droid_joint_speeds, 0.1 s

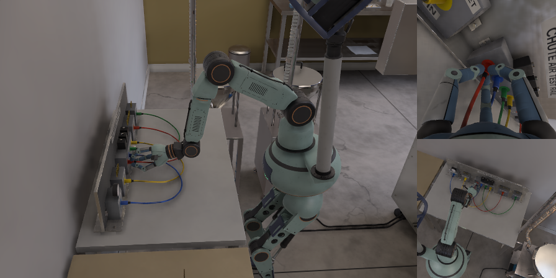R joints -6 47 115 9 -62 57, 638 35 905, 95 -4 -31, 12 -87 48, 8, tips 0 -13 145, 9 6 144, -12 5 147. Torso joints 282. Base. Camera 437 1266 1856, -7 -82 -57, -100 7 2

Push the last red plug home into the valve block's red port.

[-0.01, -0.03, 0.10, 0.00, -0.08, 0.01, 1.00, 0.000, -0.141, 0.065, 0.160, 0.095, 0.100, -0.180, 0.105, 0.115, 0.000, 0.000, 0.000, 0.00]
